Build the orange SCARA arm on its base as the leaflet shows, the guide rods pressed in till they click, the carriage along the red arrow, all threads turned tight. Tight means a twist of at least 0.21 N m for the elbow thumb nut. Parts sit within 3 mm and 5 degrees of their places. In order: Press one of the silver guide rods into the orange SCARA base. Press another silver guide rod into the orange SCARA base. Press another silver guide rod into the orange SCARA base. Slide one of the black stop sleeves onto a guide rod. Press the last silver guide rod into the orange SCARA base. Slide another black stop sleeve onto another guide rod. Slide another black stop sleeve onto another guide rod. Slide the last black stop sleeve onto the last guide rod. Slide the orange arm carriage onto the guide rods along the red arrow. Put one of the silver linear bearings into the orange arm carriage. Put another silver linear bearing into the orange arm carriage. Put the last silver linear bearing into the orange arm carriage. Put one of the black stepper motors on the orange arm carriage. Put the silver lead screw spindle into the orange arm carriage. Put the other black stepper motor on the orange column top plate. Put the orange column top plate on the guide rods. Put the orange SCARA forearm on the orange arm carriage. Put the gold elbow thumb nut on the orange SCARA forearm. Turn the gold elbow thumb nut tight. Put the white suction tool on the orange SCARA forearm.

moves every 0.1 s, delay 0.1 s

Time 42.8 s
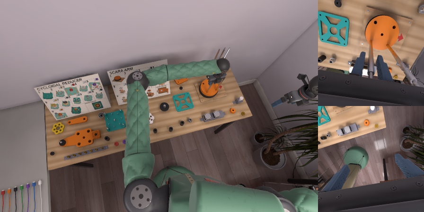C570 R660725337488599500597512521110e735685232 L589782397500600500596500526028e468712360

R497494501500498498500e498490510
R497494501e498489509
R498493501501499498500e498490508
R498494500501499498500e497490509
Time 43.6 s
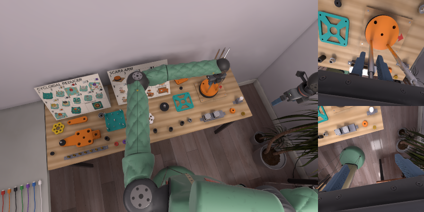C570 R660722339493600500597506524110e734678235 L589782397500600500597500526028e468713360

R500495499500499498500e498490506
R500494499e498492506
R500495499500500498500e498493507
R500495499500500498500e498491506
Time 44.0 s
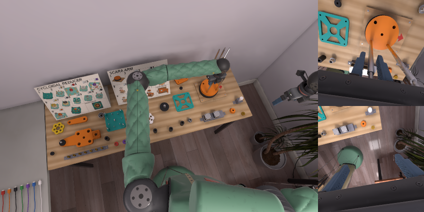C570 R660720339496600500597504525110e734675235 L589782397500600500597500526028e468712360

Re498491505
R500495499500499499500
R500496499500499498500
R500496499e498490505
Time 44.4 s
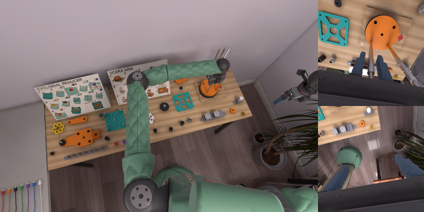C570 R661719339498600500596502526110e734673235 L589782397500600500596500526028e468713360

R499496499
R499495499
R499497498500500499500
R500497499
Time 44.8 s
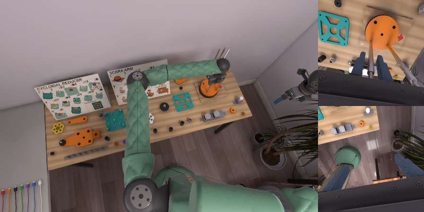C570 R661718339499600500596501526110e733671235 L589782397500600500597500526028e468712360

hold
hold
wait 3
R498498498
R498497497e498493504
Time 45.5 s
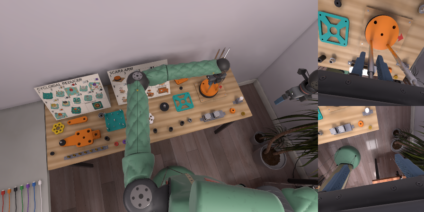C570 R661718339499600500596501526110e733671235 L589782397500600500597500526028e468712360

R497496497e498494505
hold
hold
hold
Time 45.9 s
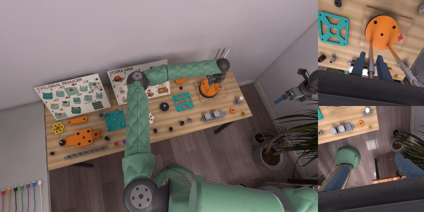C570 R661717339499600500596501526110e733670235 L589782397500600500596500526028e468712360

R496494505 L499490498
R492490514e495491522 L499479498
R486494528500500499500 L498466499
R481502539 L498458498
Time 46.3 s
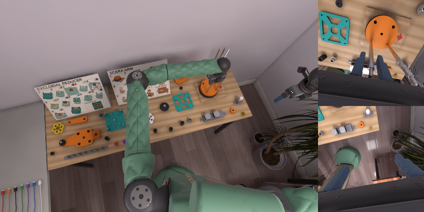C570 R659715345500600500596500526110e731667242 L589775397500600500596500526028e467709360

R478507547 L496453497500499500500
R478510548501500500460e479479553 L490457493501497500500
R478513548501500500460e476481554 L478472484503491501500
R478513546501500500460e475486553 L466494476505485502500
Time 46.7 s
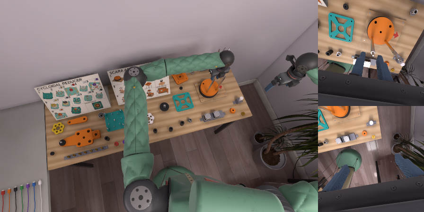C570 R651720363500600499596500526100e723657263 L586760395500600502596500530028e462700360

R478514546501500500460e474491553 L461508473506483503500
R479515547501500500460e472493553 L462511473506482503524
R480516547501500500460e471497551 L464514474506482503500
R480517547501500500460e469502552 L465516475505482504500
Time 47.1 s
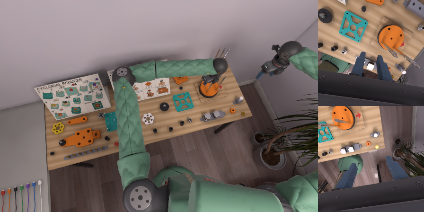C570 R642726383500600499596500526060e712653282 L571763384495599510585499553028e448700358

R479517547501500500479e468504550 L466515477505483505500
R479517547e465506551 L466515476505482505500
R479517546e464508549 L467515476504482505500
R479517546e463512548 L467516476504482505500e487514495
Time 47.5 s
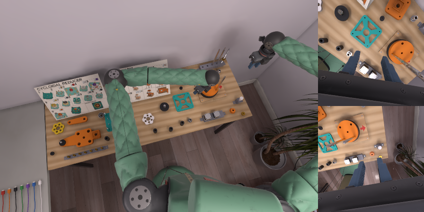C570 R632735406500600499596500526028e699654301 L555771374484598515566500575052e439702355

R480517546e462515546 L467515477504483506500
R480518546e459518546 L467516477504482506500
R480519547e456520546 L468515477503482506500
R479519547e454523545 L467517476502482506500
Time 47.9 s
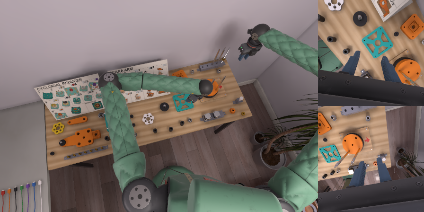C570 R625742423500600499596500526028e685659317 L543777365473595515547499588052e432706352

R479519546e453526543 L468516476502482507500e493496499
R480520545e450529542 L467517475502482507500e495488500
R481521545e447532540 L468515475502482507500e496482501
R482521543502501499500e445535538 L469516476501482507500e494492498
